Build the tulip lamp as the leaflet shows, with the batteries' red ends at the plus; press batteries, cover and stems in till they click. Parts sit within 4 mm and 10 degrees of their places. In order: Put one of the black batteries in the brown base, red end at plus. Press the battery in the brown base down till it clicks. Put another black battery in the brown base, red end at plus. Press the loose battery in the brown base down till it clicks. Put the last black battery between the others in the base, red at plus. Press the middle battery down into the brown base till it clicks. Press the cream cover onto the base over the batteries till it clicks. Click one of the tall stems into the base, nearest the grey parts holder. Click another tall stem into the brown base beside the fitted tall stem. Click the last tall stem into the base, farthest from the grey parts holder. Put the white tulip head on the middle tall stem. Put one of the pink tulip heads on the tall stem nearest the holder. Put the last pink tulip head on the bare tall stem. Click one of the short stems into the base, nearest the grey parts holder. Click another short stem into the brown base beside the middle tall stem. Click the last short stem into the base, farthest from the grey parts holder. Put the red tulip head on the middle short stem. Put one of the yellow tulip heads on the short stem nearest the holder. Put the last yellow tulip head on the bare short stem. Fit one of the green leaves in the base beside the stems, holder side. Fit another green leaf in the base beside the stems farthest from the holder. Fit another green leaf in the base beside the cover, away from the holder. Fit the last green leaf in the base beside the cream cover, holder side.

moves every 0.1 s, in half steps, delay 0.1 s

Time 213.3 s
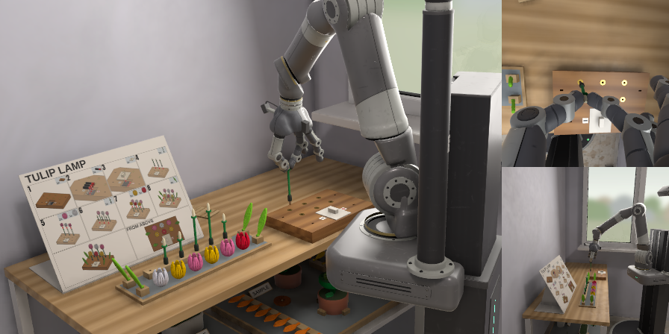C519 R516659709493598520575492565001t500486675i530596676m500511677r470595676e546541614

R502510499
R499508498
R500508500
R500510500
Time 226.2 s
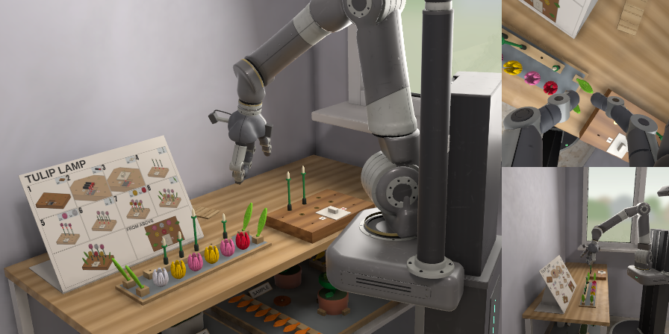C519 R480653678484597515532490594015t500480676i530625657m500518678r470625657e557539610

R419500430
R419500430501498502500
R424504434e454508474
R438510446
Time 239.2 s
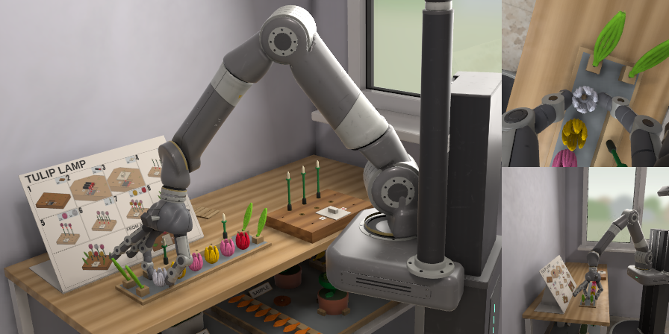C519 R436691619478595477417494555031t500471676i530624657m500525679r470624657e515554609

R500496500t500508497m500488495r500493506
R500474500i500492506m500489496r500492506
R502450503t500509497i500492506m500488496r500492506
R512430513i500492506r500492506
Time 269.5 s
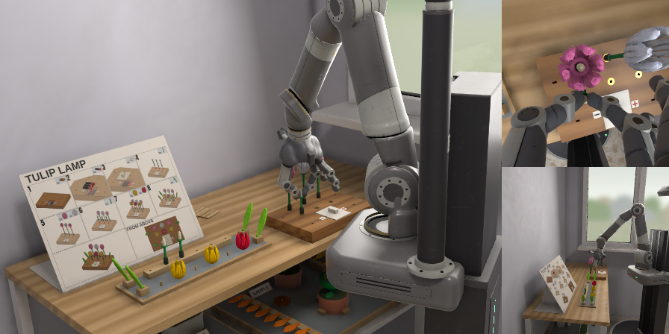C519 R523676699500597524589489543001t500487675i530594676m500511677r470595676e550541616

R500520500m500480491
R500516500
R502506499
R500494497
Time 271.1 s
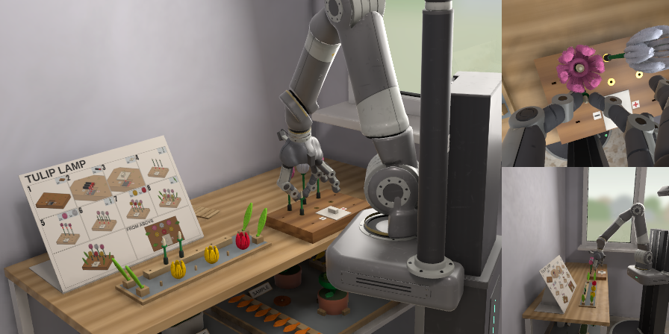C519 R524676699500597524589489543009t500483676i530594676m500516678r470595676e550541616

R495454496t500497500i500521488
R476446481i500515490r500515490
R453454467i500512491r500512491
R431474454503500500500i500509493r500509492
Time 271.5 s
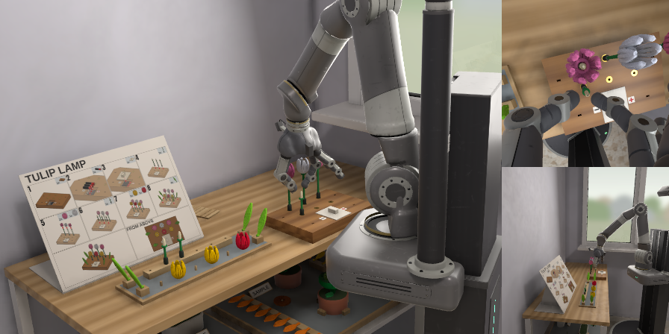C519 R521667697500597524589489543015t500480676i530615664m500518678r470615665e559539613

R417492444r500506495
R413500440
R415502441501498502500
R416502440
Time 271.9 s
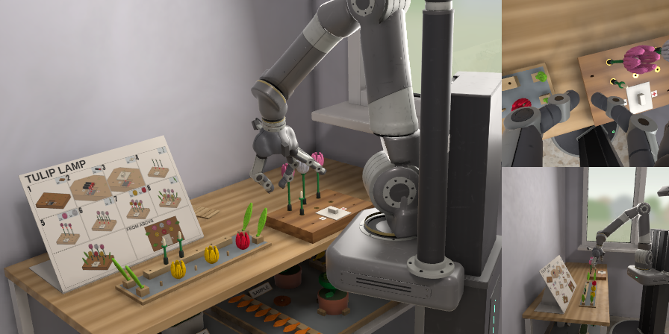C519 R502664684500597526589489543015t500480676i530625657m500518678r470625657e559539611

R416500440501500502500
R415500441501500502500
R415502441501498502500
R415502441502498503500e451510474
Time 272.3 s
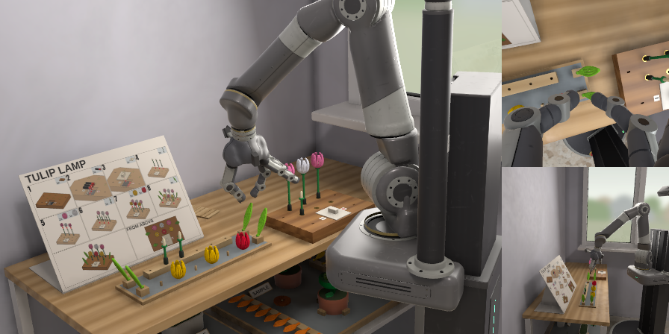C519 R483664671499596527589488543015t500480676i530624657m500518678r470625657e549540607

R415500441
R415500441501500502500
R417500444501500502500
R415500441502500503500
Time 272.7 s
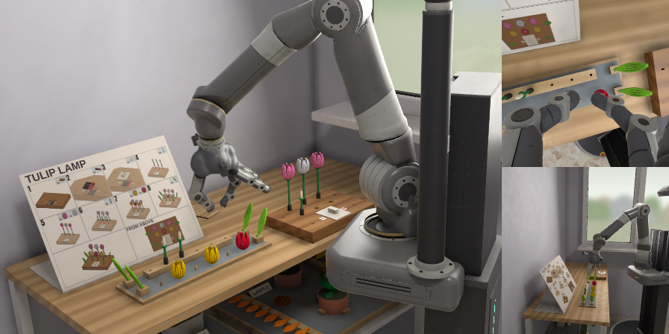C519 R466664659499596529589488543015t500480676i530624657m500518678r470625657e540542602

R415500441
R416502440
R419504443501498502500
R434510454502498503500
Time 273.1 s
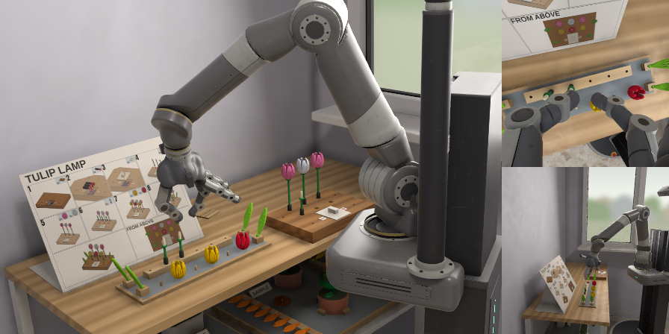C519 R445665644498595530590488543015t500480676i530624657m500518678r470625657e525549594

R452518468
R475522483
R492520496
R501512502
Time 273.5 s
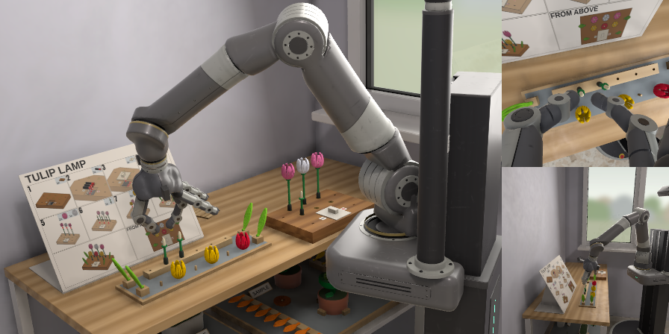C519 R436669638497595531590489543015t500480676i530624657m500518678r470625657e519553591

hold
hold
hold
R500514500
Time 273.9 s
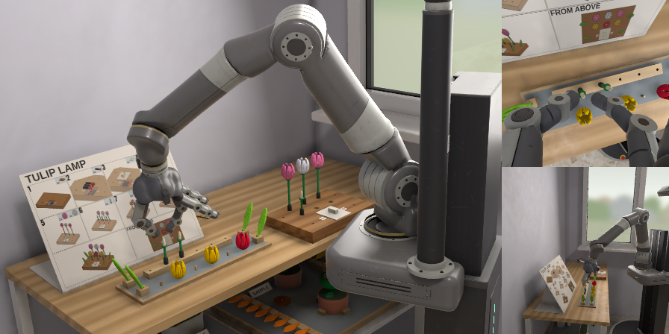C519 R436670638496595531589489543015t500480676i530624657m500518678r470625657e519553591

R500528500
R499532498498500501500
R500526500t500504500m500496500
R501520502t500505500m500495500
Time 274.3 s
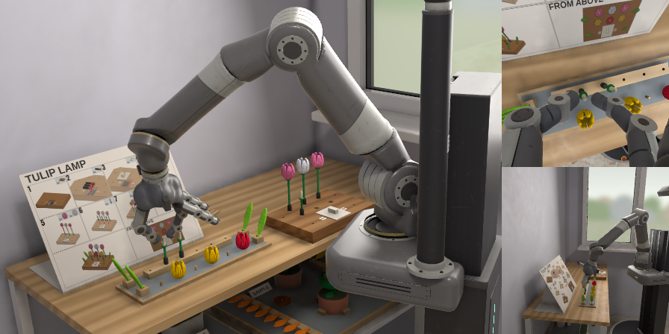C519 R436674638496595531589490544015t500480676i530624657m500518678r470625657e517554591

R500514500
Rt500505500m500495500
Rt500505500m500495500
Rt500501499m500497499
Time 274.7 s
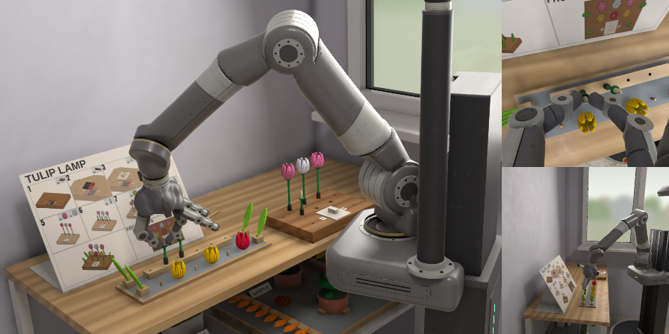C519 R436678638496595530590490543006t500484676i530624657m500514678r470625657e515555591

Rt500505498i500498502m500491496r500497502
Rt500508495i500494505m500485492r500493506
R500498500t500510495i500491508m500484492r500493506
R501480502t500511496i500491507m500484493r500492506
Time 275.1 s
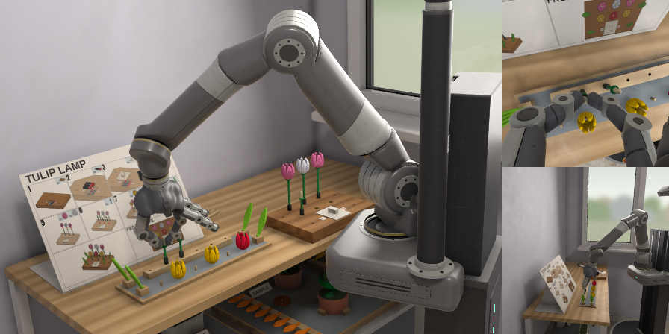C519 R436678638496595530590490543002t500486675i530621661m500511677r470621660e516555591

R507462502i500492506r500492506
R540456508i500492506r500492506
R575460514499500498500i500492505r500492505
R592464527i500493504r500492505
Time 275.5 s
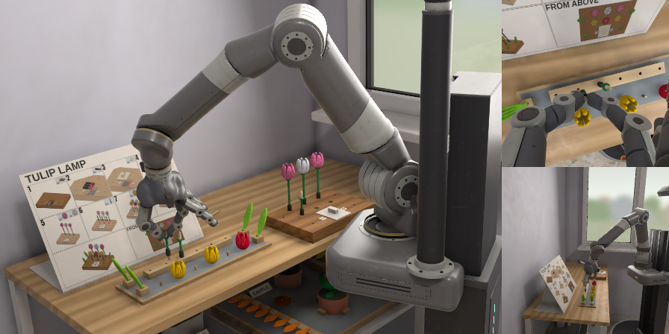C519 R442670639496595530589490544001t500487675i530611668m500511677r470612667e526549593

R594472537i500497502r500492505
R595480544i500495503r500492505
R596484546500502497500
R596486549i500497502r500496502
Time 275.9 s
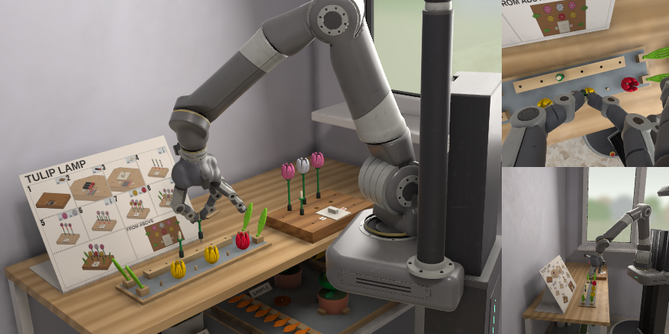C519 R463664648496595530589490544001t500487675i530604672m500511677r470602674e545541601

R595490552i500498501
R595492552
R594494553i500499500r500499500
R593494556i500499500r500498501
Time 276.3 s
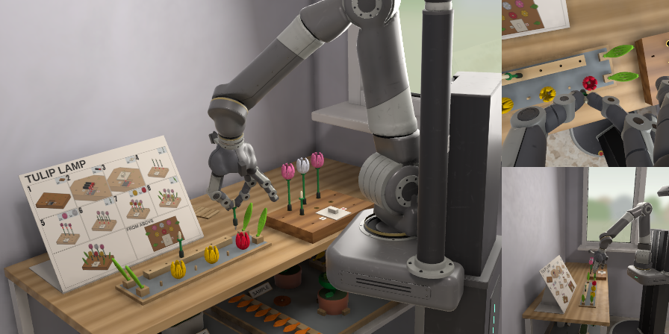C519 R482662658496595530590490543001t500487675i530601674m500511677r470599675e560539608

R591496557
R589498561i500497501r500497501
R586498566i500496502r500498500
R583500568
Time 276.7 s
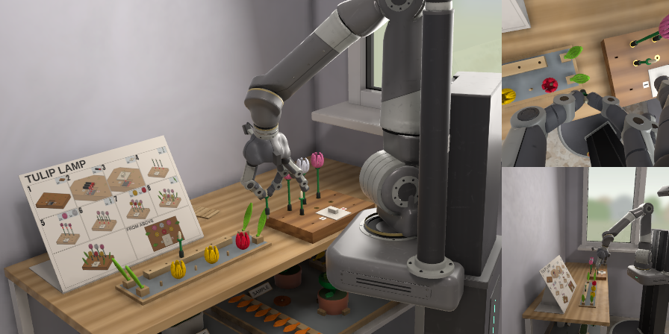C519 R504661672496595530590490543001t500487675i530599675m500511677r470596676e581540614

R582502571i500496501r500499500e521502487
R579502576e497498482
R572504578e488498494
R567506585e475496506
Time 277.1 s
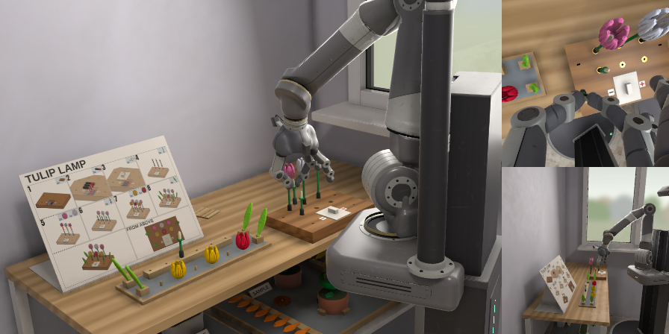C519 R520662686496596529590490543001t500487675i530595676m500511677r470595676e584540612

R557508585e454496512
R537508564
R520506540
R511506529504502499500
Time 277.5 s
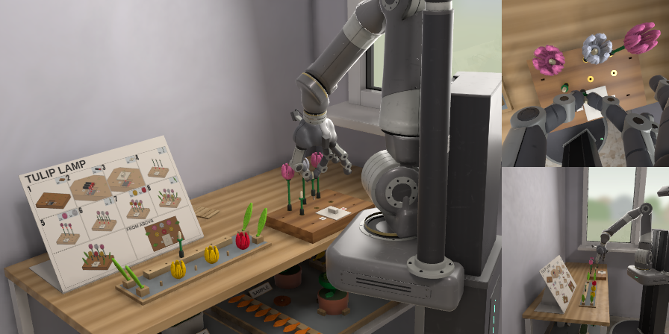C519 R533664704496596529590490543001t500487675i530594676m500511677r470595676e574539614

R510508527
R509508526
R505512516
R502518506
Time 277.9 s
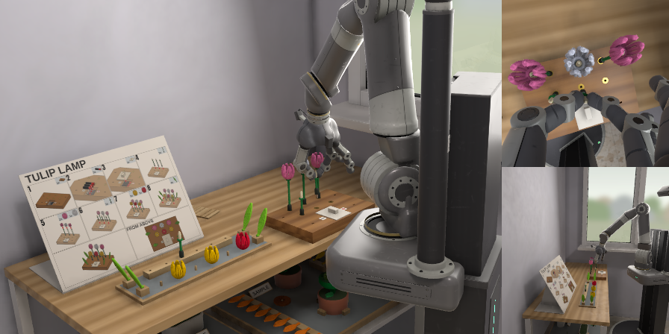C519 R535665709497595531590489543001t500486675i530594676m500511677r470595676e557539613

R501512502
hold
hold
hold
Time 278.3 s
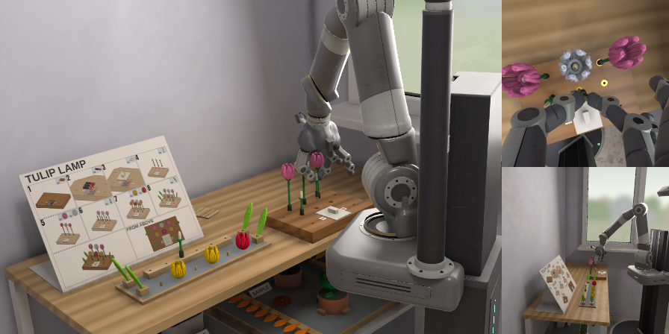C519 R535667710497595531590489542001t500486675i530594676m500511677r470595676e554540613

R499510498496500505500
R500520497494500509500
R502520499498500507500
R502514499
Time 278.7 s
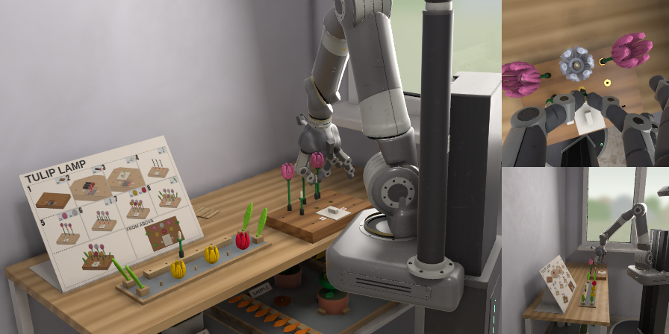C519 R535670709493596529590494543001t500486675i530594676m500511677r470595676e552540615

R500510500
R500510500
R500510500
R500508500
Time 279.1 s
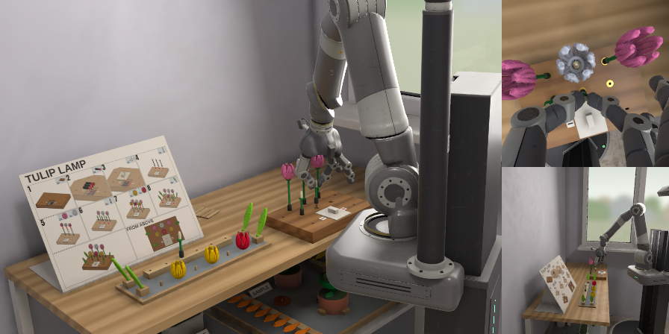C519 R535673709493595529590494543001t500486675i530594676m500511677r470595676e551541616

R500506500
R500502500
hold
Rt500507497i500500501m500490496
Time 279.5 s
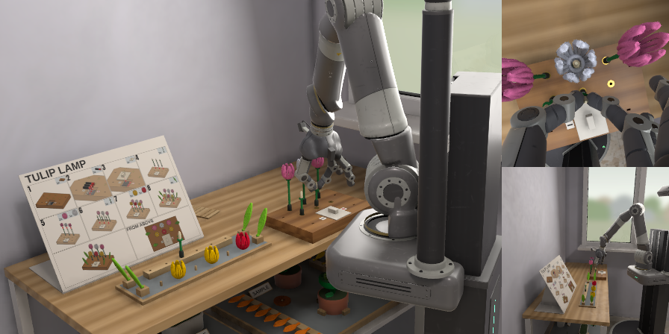C519 R535674709493595529590494543001t500486676i530594676m500511677r470595676e549541617

R500502500t500505498m500493498
R500508500m500492497
R500516500i500499500
R500522503
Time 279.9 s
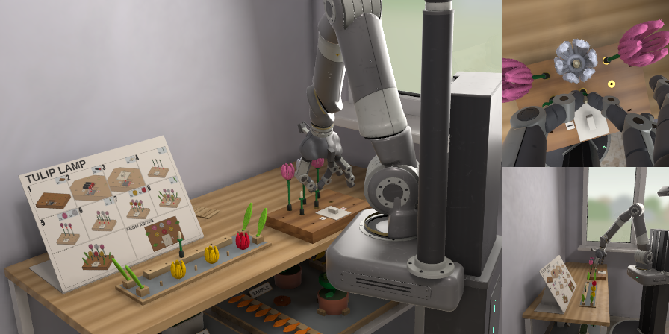C519 R535676709493595529590494543002t500486676i530594677m500512678r470595676e548542618

R500522503
R499522498i500502499r500501500
R500516500t500503499i500507497m500494499r500507497
R500504500i500511495m500494499r500510495
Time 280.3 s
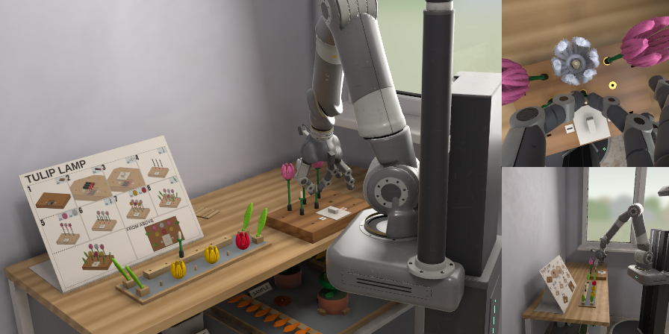C519 R535677709492595529590494543002t500486675i530595676m500511676r470595676e547542619

R502494499i500512494r500512494
R502492499i500510494r500510494
Rt500505498i500507495m500492497r500507496
Rt500506498i500504498r500503498
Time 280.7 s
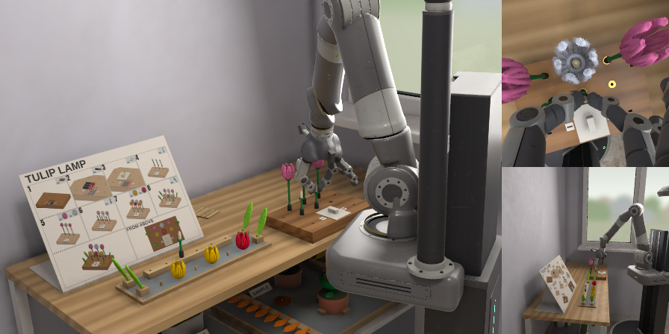C519 R535676709493595529590494543003t500485676i530608669m500511678r470609669e548542618

Rt500507498i500501500m500490496
R500498500t500506498i500499501m500492497r500499501
R500500500t500502499m500497499
R500502500t500499500i500499500m500501500r500499500
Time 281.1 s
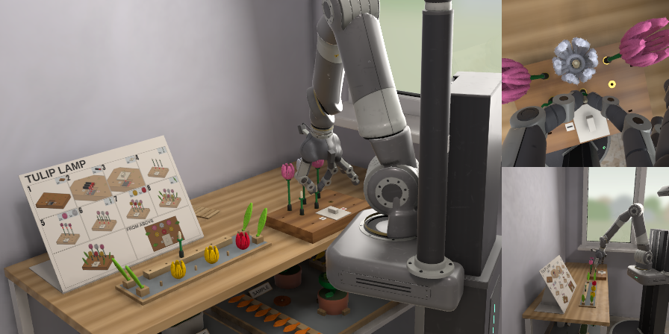C519 R535676709493595529590494543003t500486676i530609669m500512678r470610669e548542618

Rt500497500m500502500r500500499
Rt500496500m500504500r500501499
Rt500495500m500504500
R500498500i500502498m500504500r500502499
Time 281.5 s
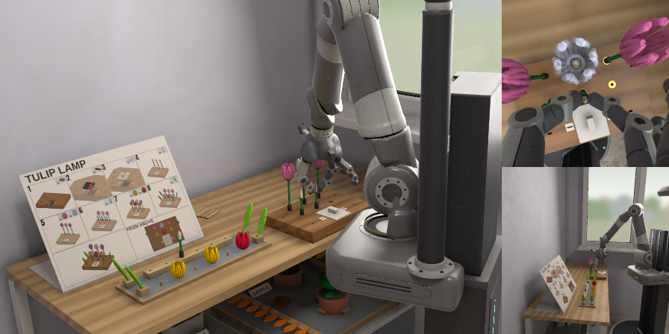C519 R535676709493595529590494543008t500483676i530609669m500514678r470610668e548542618

R500476500i500509494m500503500r500508495
R499452498i500511492r500511492
R495442494i500511492r500510492
R492446493i500508494m500501500r500507494
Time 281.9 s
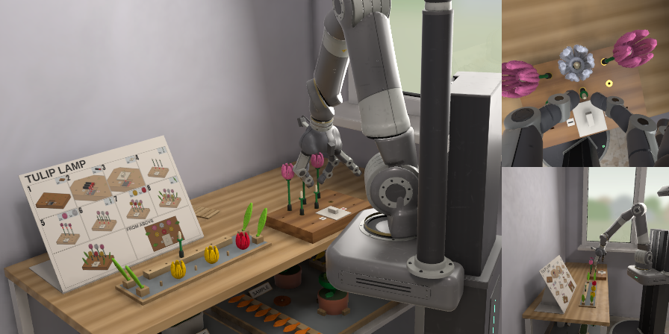C519 R535667709492595529590494543015t500480676i530619662m500518678r470620661e558539614

R491450494499498498500e598494495
R481450487i500503498e578500492
R455448469499496498500r500501499
R430462452499494498500r500501499
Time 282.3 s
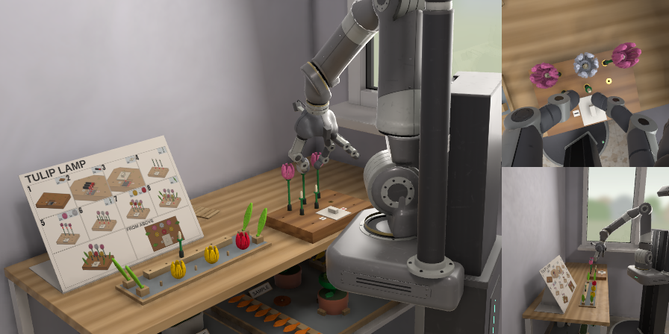C519 R529656705492596529589494545015t500480676i530624658m500518678r470624658e577539612

R420488445499492498500i500501499
R415508441498492497500
R415512441498492497500i500502498
R415512441499492498500
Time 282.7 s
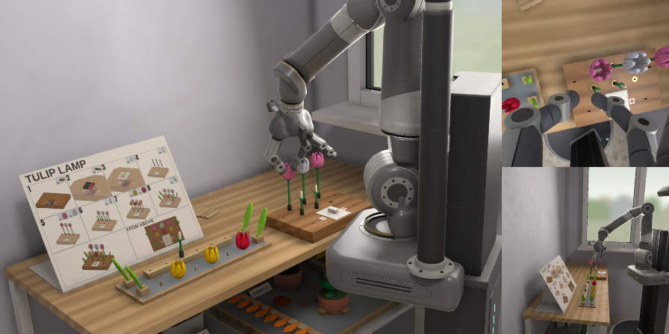C519 R511655692493596528587492549015t500480676i530623659m500518678r470624657e574539611

R415512441497492500500
R415512441497492500500
R416512443497492500500
R417512442499492498500
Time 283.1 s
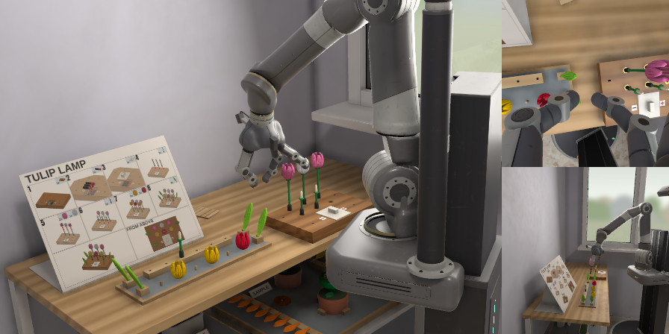C519 R492658679493596526583491554015t500480676i530623659m500518678r470624657e563539610

R416512443499492498500
R416512443497492500500
R416510443497492500500
R417510442499492498500e436512477
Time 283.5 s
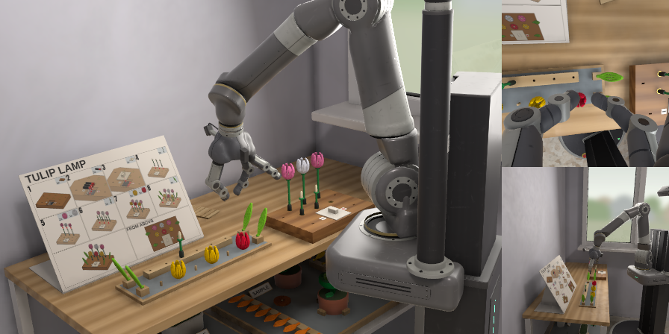C519 R475660667494597525580490559015t500480676i530623659m500518678r470624657e553540608

R417512442499492498500
R415512441497492500500
R417512444497494500500
R425514449499494498500
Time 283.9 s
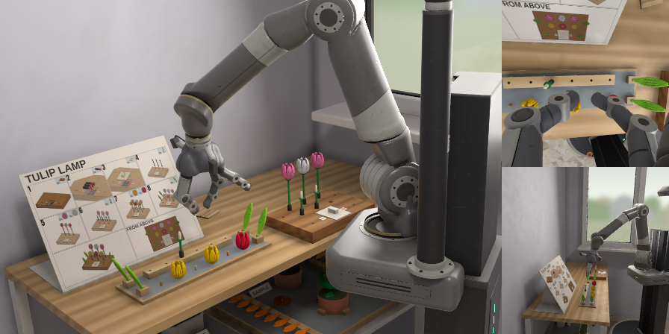C519 R454663653494597524577489563015t500480676i530623659m500518678r470624657e535544602

R440522459499494498500
R461526474
R486524491
R499516498500498503500
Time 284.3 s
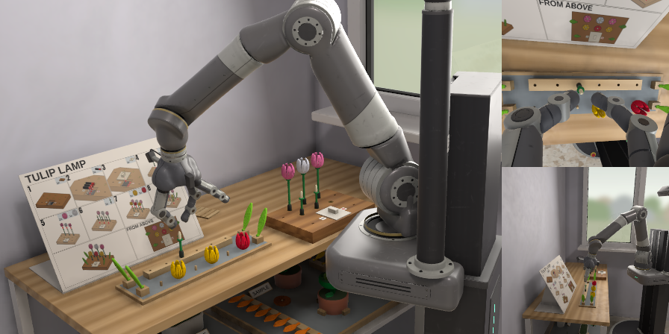C519 R445668646495597523575488565016t500480676i530623659m500518678r470624657e527548599

hold
hold
hold
R500514500
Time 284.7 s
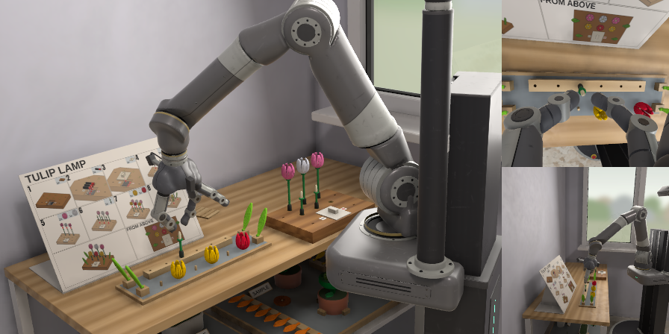C519 R445669646494597523574489566016t500480676i530623659m500518678r470624657e526548599

R498528501497502500500
R498532501
R500528500500500500500t500504500i500502498m500496500
R503520500t500505500m500495500
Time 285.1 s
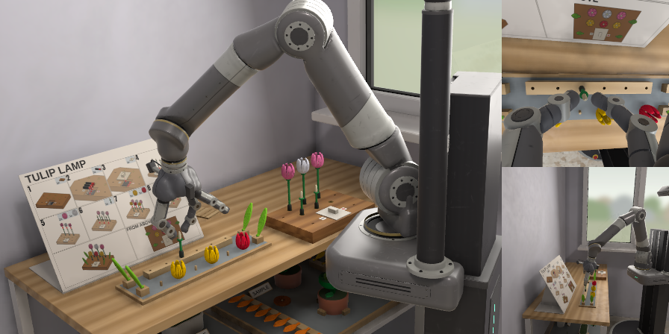C519 R445675646494597522575490565015t500480676i530623659m500518678r470624657e523550599

R500512500t500505500m500495500
R500506500t500505500m500495500
Rt500505500m500495500
Rt500501500m500499500
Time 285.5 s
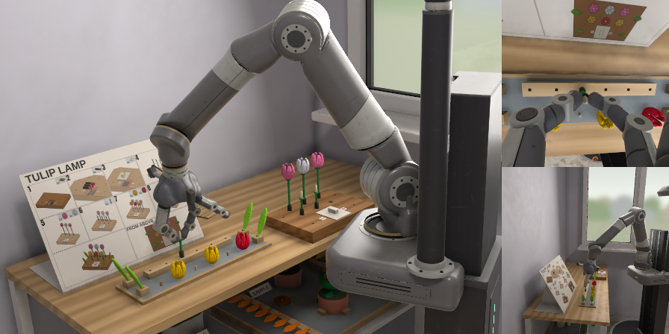C519 R445677646494597522575489566005t500485676i530622660m500513679r470624657e521551599

Rt500504498i500501499m500492496r500497502
Ri500499501r500494505
R500498500t500506498i500498502m500491497r500493506
R501480502t500507498i500497502m500491497r500494505
